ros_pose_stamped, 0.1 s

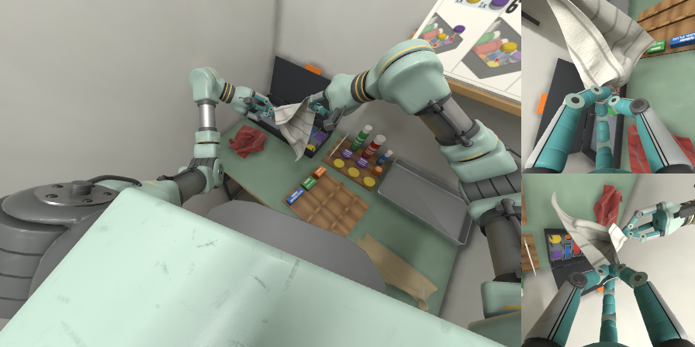R 549 42 1169, 38 55 -74, 42 60 67, 0, tips 0 -5 148, 6 3 148, -9 7 148. L 584 193 1057, 33 -78 -53, -94 -20 -28, 0, tips 0 0 143, 11 3 145, 1 -11 142. Base. Head 22 60. Camera 89 26 1526, 46 19 -87, 38 -93 0
right_pose: {position: {x: 0.5488, y: 0.0417, z: 1.1692}, orientation: {x: 0.280, y: 0.889, z: 0.345, w: 0.107}}
right_gripper: {position: 0.0000}
right_thumb: {thumb_x: 0.0000, thumb_y: -0.0049, thumb_z: 0.1483}
right_index: {index_x: 0.0059, index_y: 0.0035, index_z: 0.1481}
right_middle: {middle_x: -0.0090, middle_y: 0.0071, middle_z: 0.1484}
left_pose: {position: {x: 0.5838, y: 0.1930, z: 1.0566}, orientation: {x: 0.634, y: -0.602, z: 0.444, w: 0.197}}
left_gripper: {position: 0.0000}
left_thumb: {thumb_x: 0.0000, thumb_y: -0.0004, thumb_z: 0.1433}
left_index: {index_x: 0.0108, index_y: 0.0031, index_z: 0.1451}
left_middle: {middle_x: 0.0008, middle_y: -0.0111, middle_z: 0.1421}
base: {forward: 0.0000, left: 0.0000, turn_left: 0.000}
head: {pan: 0.384, tilt: 1.047}

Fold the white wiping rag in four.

right_pose: {position: {x: 0.5478, y: 0.0391, z: 1.1820}, orientation: {x: 0.310, y: 0.896, z: 0.299, w: 0.110}}
right_gripper: {position: 0.0449}
right_thumb: {thumb_x: 0.0000, thumb_y: 0.0263, thumb_z: 0.1257}
right_index: {index_x: -0.0289, index_y: -0.0166, index_z: 0.1153}
right_middle: {middle_x: 0.0275, middle_y: -0.0160, middle_z: 0.1156}
left_pose: {position: {x: 0.5746, y: 0.1760, z: 1.0501}, orientation: {x: 0.615, y: -0.616, z: 0.449, w: 0.203}}
left_gripper: {position: 0.0304}
left_thumb: {thumb_x: 0.0000, thumb_y: -0.0209, thumb_z: 0.1279}
left_index: {index_x: -0.0230, index_y: 0.0133, index_z: 0.1185}
left_middle: {middle_x: 0.0196, middle_y: 0.0115, middle_z: 0.1215}
